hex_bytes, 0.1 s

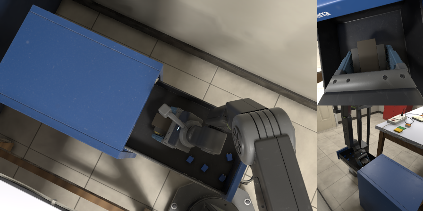R 13 970 87, -59 75 28, 43 0 90, 75. Camera 1523, -1 99 14, 100 1 0

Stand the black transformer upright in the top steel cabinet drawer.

8238017DA80080080033E
